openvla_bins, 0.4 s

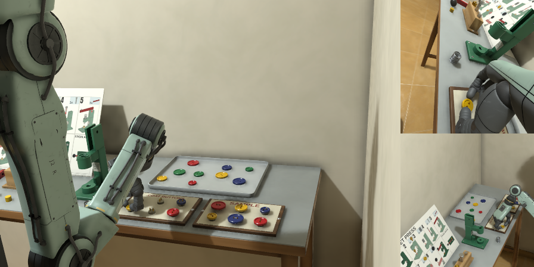R -188 203 1179, 12 96 26, -61 -13 78, 11, tips 23 34 129, 24 76 131, 8 53 78, -13 50 71. Base. Camera 568, -7 -95 -32

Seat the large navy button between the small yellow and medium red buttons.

139 109 128 129 135 130 54 128 121 130 127 137 128 128 128 134 128 127 133 128 128 128
